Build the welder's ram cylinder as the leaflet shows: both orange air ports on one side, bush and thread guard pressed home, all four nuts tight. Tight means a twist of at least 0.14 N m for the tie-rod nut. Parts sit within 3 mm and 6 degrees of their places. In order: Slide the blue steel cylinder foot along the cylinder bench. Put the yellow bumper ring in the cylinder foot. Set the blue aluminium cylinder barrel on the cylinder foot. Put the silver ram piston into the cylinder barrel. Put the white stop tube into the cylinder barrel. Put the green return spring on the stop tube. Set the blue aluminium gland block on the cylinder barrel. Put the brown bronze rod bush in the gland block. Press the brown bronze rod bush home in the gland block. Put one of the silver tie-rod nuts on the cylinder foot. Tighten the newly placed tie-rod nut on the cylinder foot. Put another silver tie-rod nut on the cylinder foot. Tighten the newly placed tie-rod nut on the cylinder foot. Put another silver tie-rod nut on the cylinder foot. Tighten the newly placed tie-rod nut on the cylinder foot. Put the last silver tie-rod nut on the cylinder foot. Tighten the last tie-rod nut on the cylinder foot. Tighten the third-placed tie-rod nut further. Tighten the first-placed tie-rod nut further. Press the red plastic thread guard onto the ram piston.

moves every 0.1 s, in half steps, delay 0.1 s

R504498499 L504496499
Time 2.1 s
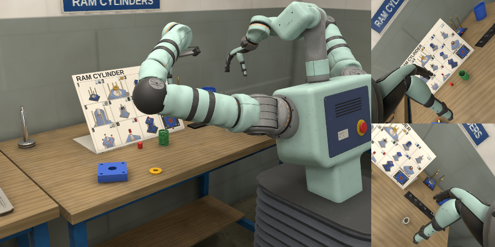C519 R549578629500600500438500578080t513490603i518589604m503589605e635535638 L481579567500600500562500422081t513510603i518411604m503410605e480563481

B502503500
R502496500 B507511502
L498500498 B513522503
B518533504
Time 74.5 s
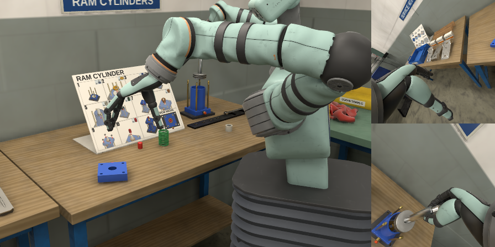C519 R518567695498600505443495582012t513527604i517553606m503549605e600541647 L475567438500600500600500503081t513510603i518411604m503410605e565527403

R491500495500500502500
R483508496499498504500
R485516496498496502500
R493522495
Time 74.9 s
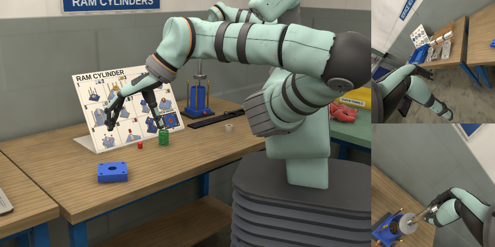C519 R516569695497600504442495581012t512526604i517553606m503549604e599541647 L475567438500600500600500503081t513510603i518411604m503410605e565527403

R499524496t503513496i500487495
R502522498500500502500
R504508497
R503498496
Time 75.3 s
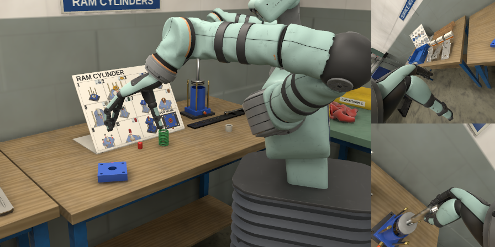C519 R515576695496600504441495581012t512526604i518552606m503549604e599542647 L475567438500600500600500503081t513510603i518411604m503410605e565527403

hold
hold
hold
R502492498
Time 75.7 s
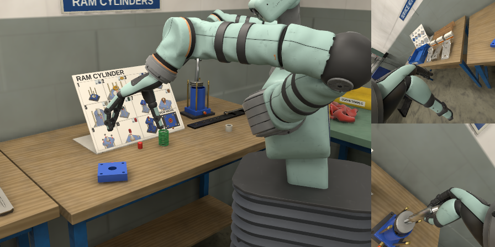C519 R515576695496600504441495581012t512526604i519552606m503549604e600542647 L475567438500600500600500503081t513510603i518411604m503410605e565527403

hold
hold
hold
hold
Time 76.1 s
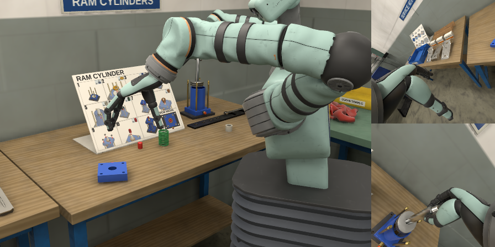C519 R515576695496600504441495581012t512526604i519552606m503549604e599542647 L475567438500600500600500503081t513510603i518411604m503410605e565527403

Rt504514496i498487495
hold
hold
R501490496
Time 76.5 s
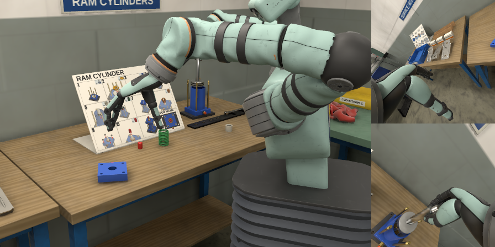C519 R515576695496600504441495581012t513526605i517553605m503549604e599542647 L475567438500600500600500503081t513510603i518411604m503410605e565527403

hold
hold
hold
hold
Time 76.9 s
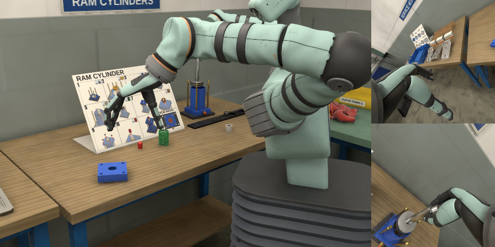C519 R515575695496600504441495581012t513526605i517553605m503549604e599542647 L475567438500600500600500503081t513510603i518411604m503410605e565527403

Rt502514495m500501500
hold
hold
R506500497t502516495i500486495m500499500
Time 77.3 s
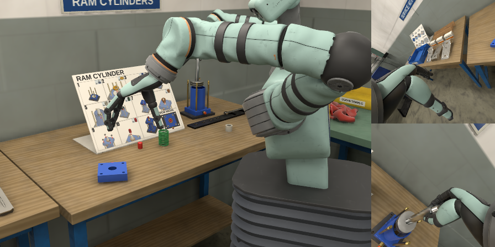C519 R515576695496600504441495581013t513526604i517553605m503550604e599542647 L475567438500600500600500503081t513510603i518411604m503410605e565527403

R508506497500500498500t502518494i500484494m501498500
R506508497t502519493i500483493m501497499
R504508497t502520493
R502508498t503519493
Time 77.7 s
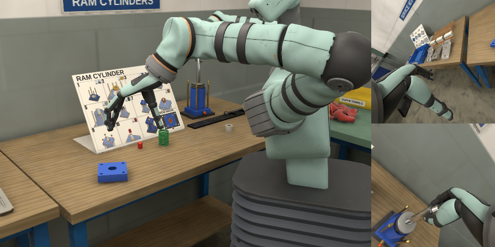C519 R516578695497600503441496581012t513526604i517552605m504549604e600542647 L475567438500600500600500503081t513510603i518411604m503410605e565527403

R501510496
R501520496t503518494i499484494m500498500
R502530498
R502540498
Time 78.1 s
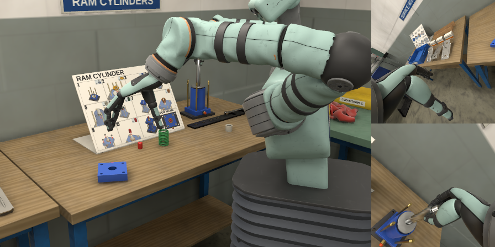C519 R515584695497600503441496581012t512526604i517552605m504549604e600543648 L475567438500600500600500503081t513510603i518411604m503410605e565527403

R501544496t503516495i500485494
R501544496t503515495m500499499
R504540497t502514496i500486495
R504526497t502513496i500487495
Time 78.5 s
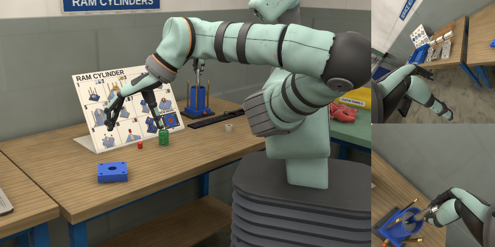C519 R515595695497600503441496581012t513526605i517552605m504549604e600544648 L475567438500600500600500503081t513510603i518411604m503410605e565527403

R501514496
R501508496t502515495m500499500
R502506498
R502500498
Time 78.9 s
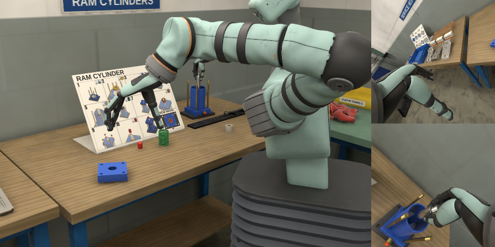C519 R516600695497600503441496581012t512526604i518552605m504549604e600545648 L475567438500600500600500503081t513510603i518411604m503410605e565527403

hold
Rt504515495i498485494
hold
R502502498t503512497i499488496
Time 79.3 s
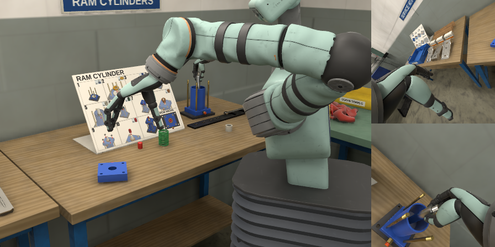C519 R516600695497600503441496581012t512526604i518553605m504549605e599545648 L475567438500600500600500503081t513510603i518411604m503410605e565527403

Rt501504499i501496499
Rt500499500i501500500m500501500
R502500500t500499500i500501500m500502500
R502498500t500498500i500502500m500503500
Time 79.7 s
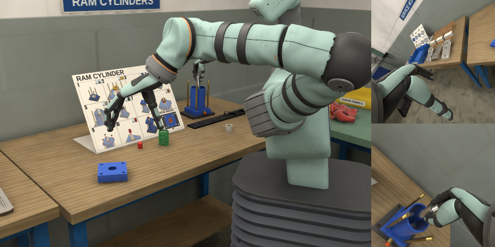C519 R515600695497600503441495581014t512525604i519554606m504550605e599545648 L475567438500600500600500503081t513510603i518411604m503410605e565527403

R502486500t500497500i500502500m500503500
R502470498t500494500i500505499m500507500
R502452498t500489500i500510499m500512500
R504438497t501486500i499513500m500516501
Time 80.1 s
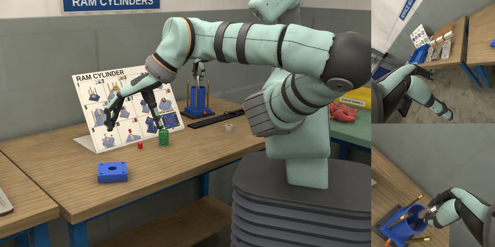C519 R515596695497600503441496581022t512521604i519558605m504555605e600544648 L475567438500600500600500503081t513510603i518411604m503410605e565527403

R502422498
R503414494
R523436461t500498500
R543464426
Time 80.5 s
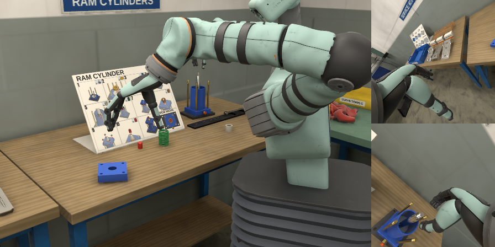C519 R516580693497600503441496581047t513509604i518569606m504569606e603543647 L475567438500600500600500503081t513510603i518411604m503410605e565527403

R554482406
R559492397498502500500
R561498393498508498500e560522482
R559502395498518498500
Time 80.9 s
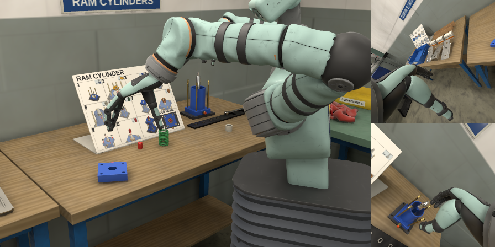C519 R528577673496600504443494582047t513509605i518569606m504569606e618547643 L476567438500600500600500503081t513510603i518411604m503410605e565527403

R552514404496532501500
R548530417496548499500
R535548441496560499500
R521566461496568499500
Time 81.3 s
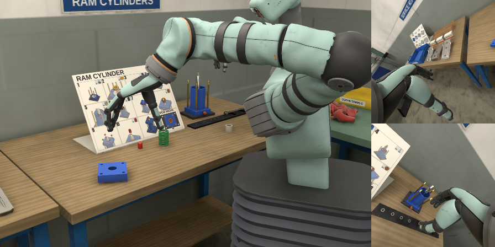C519 R539582653497600504469495595047t513509605i518569606m504569606e621546641 L475567438500600500600500503081t513510603i518411604m503410605e564527403

R514578472496572499500
R513582476498574500500
R515582476498574500500
R517580476498572498500
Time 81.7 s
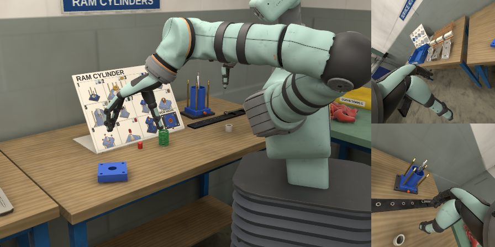C519 R542600647498600503523497597047t513509605i518569606m504569606e605544647 L475567438500600500600500503081t513510603i518411604m503410605e564527403

R517578476496570499500
R515576476496570501500
R514568480498562500500
R510556485498552500500e456516506
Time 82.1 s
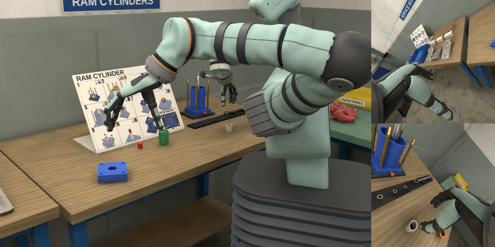C519 R545618642500600501570499572047t513509605i518569606m504569606e591548650 L475567438500600500600500503081t513510603i518411604m503410605e565527403

R508540487498538500500
R507524491498526500500
R503510496
R502502498
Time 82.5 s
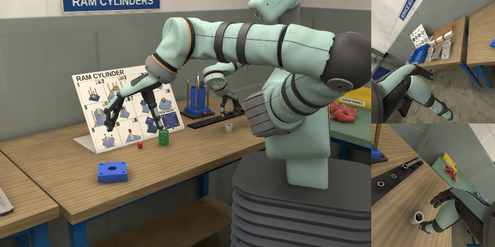C519 R547626640500600500586500551047t513509605i518569606m504569606e586550651 L475567438500600500600500503081t513510603i518411604m503410605e565527403

R502498500500500500500
R502496500
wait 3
R502498500
R500500502
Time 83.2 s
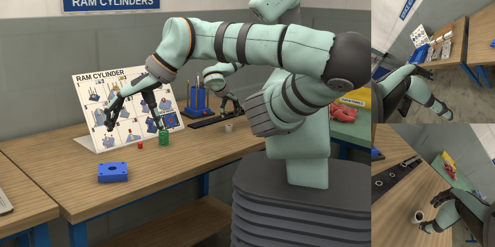C519 R547626640501600500586500551047t513509605i518569606m504569606e586550651 L475567438500600500600500503081t513510603i518411604m503410605e565527403

hold
hold
hold
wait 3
R504514499
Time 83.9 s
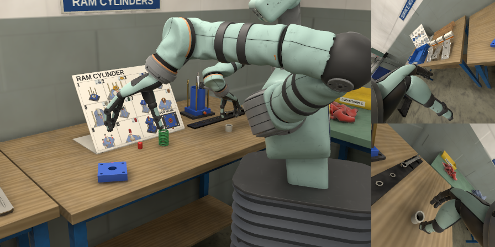C519 R547627640501600500586500551047t513509605i518569606m504569606e586550651 L475567438500600500600500503081t513510603i518411604m503410605e565527403

R504532499500500502500
R504540499
R502538498
R502530498
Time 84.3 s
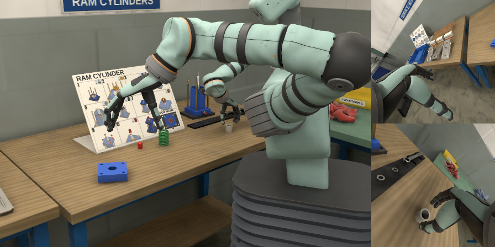C519 R547635640500600500586500551047t513509605i518569606m504569606e583553651 L475567438500600500600500503081t513510603i518411604m503410605e565527403

R502520500
R502508500
hold
hold
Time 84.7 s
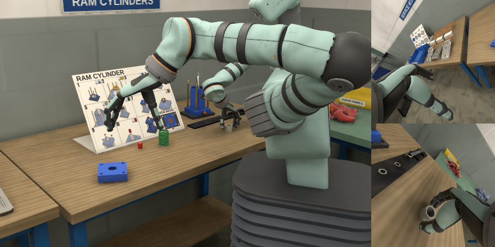C519 R547638640500600500586500551047t513509605i518569606m504569606e582555651 L475567438500600500600500503081t513510603i518411604m503410605e565527403

Rt500506500i500495500m500494500
Rt500512500i500489500m500488500
Rt500512500i500488500m500488500
Rt500511500i500488500m500489500
Rt500503500i500493500
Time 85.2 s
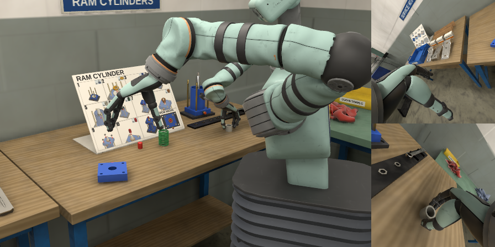C519 R547638640500600500586500551027t513519605i518559606m504558606e582555651 L475567438500600500600500503081t513510603i518411604m503410605e565527403

Rt500501499i500497499m500499499
Rt501510497i500493497m500498498
R502498500t502519494i500489496m500497497
Rt502521494i499488496m500495498
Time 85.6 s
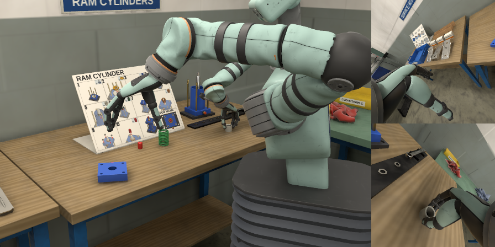C519 R547638640500600500586500551023t513520604i518556605m504555605e582555652 L475567438500600500600500503081t513510603i518411604m503410605e565527403

Ri499487496m500494498
R502494500
R502490500
R502484500
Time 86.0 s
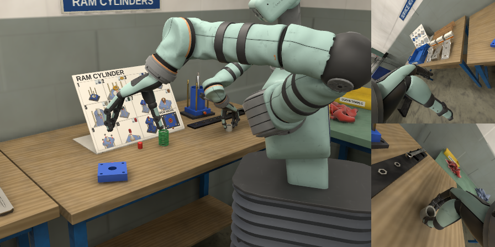C519 R547638640500600500586500551021t512522604i518556605m504555604e583554651 L475567438500600500600500503081t513510603i518411604m503410605e565527403

R502476498
R502470498
R502464500
R500462500
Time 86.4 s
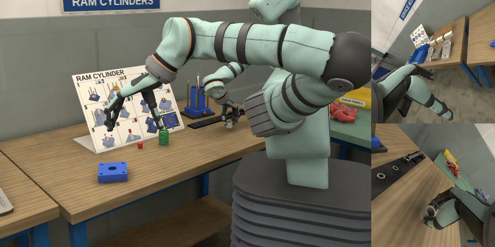C519 R547632640500600500586500551021t512522604i518556605m504555604e585552651 L475567438500600500600500503081t513510603i518411604m503410605e565527403

R502464500
R502472500
hold
hold
